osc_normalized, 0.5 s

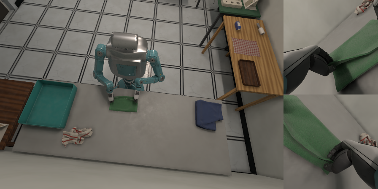R 398 -122 828, -23 0 -97, 97 3 -23, 23, tips 15 28 124, 21 65 125, 4 66 125. L 400 122 848, 20 -4 -98, -98 -4 -20, 1, tips 16 -41 122, 21 -57 125, 4 -57 124. Base. Camera 890 155 2195, -39 2 -92, -9 99 6

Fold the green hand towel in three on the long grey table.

[0.022, -0.001, 0.022, -0.002, 0.143, 0.002, 0.53, -0.001, 0.023, 0.000, 0.000, -0.013, 0.001, 0.000, -0.001, -0.004, 0.000, 0.000, 0.000, 0.000, 0.000, 0.000, 1.00, 0.000, 0.000, 0.000, 0.000, 0.000, 0.000, 0.000, 0.000, 0.000, 0.000, 0.000, 0.000]
